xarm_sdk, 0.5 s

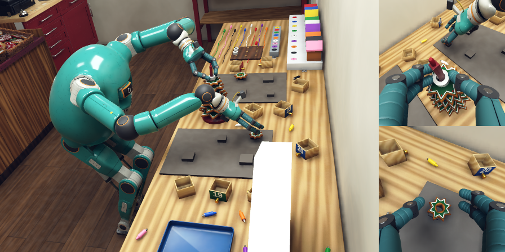R 787 -263 73, 70 20 -68, 41 -90 16, 55, tips 0 -37 145, 12 36 146, -12 36 147. L 600 -101 202, 65 -41 -64, -67 -71 -22, 21, tips 0 19 146, 12 -18 147, -12 -20 147. Base. Camera 920 -1399 866, -27 79 -56, 96 23 -14
right.set_servo_cartesian([787.2, -263.4, 73.4, 167.0, -45.7, 34.0])
right.set_gripper_position(373)
right.move_thumb(0.0, -36.9, 145.1)
right.move_index(11.5, 35.6, 146.4)
right.move_middle(-11.5, 35.6, 146.8)
left.set_servo_cartesian([599.9, -100.7, 201.6, -161.3, -47.4, -57.0])
left.set_gripper_position(141)
left.move_thumb(0.0, 18.8, 145.8)
left.move_index(11.5, -18.2, 146.9)
left.move_middle(-11.5, -20.4, 146.8)
base.move(0.0, 0.0, 0.0)

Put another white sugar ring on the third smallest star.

right.set_servo_cartesian([787.1, -263.4, 73.5, 167.1, -45.7, 34.1])
right.set_gripper_position(376)
right.move_thumb(0.0, -36.6, 145.4)
right.move_index(11.5, 35.6, 146.5)
right.move_middle(-11.5, 36.0, 146.8)
left.set_servo_cartesian([600.1, -100.6, 200.1, -161.4, -47.4, -56.9])
left.set_gripper_position(125)
left.move_thumb(0.0, 17.0, 145.2)
left.move_index(11.5, -18.1, 146.9)
left.move_middle(-11.5, -17.9, 145.9)
base.move(-0.1, -0.2, 0.0)
